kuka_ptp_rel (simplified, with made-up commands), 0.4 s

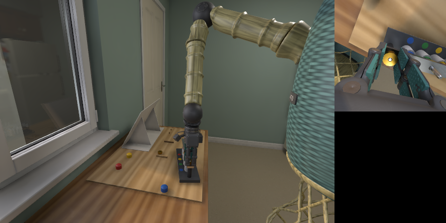R joints 116 16 23 128 -108 -29 -100, 511 -131 125, 0 -1 -100, 44 -90 1, 27. Torso joints 824. Base. Camera 332 539 563, 39 -88 -28, -91 -41 1

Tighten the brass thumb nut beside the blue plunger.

PTP_REL {A1 -4.71, A2 8.42, A3 6.97, A4 -0.12, A5 0.20, A6 -9.37, A7 43.04}
GRIP(0.0)
